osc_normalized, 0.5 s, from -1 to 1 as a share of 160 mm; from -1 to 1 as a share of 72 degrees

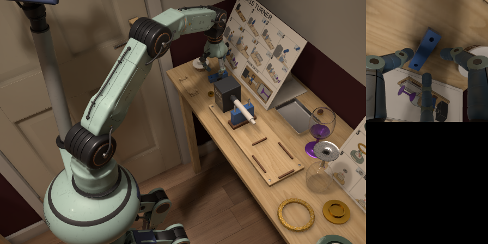R 540 272 49, -1 1 -100, 4 100 1, 48, tips 0 -32 147, 28 16 147, -28 16 147. Base. Camera 30 -799 1101, 19 63 -75, 90 -42 -13

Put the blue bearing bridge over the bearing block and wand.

[0.000, 0.004, -0.139, 0.003, -0.001, 0.001, 0.33, 0.000, 0.000, 0.000, 0.000, 0.000, 0.000, 0.000, 0.000, 0.000, 0.000, 0.000, 0.000]
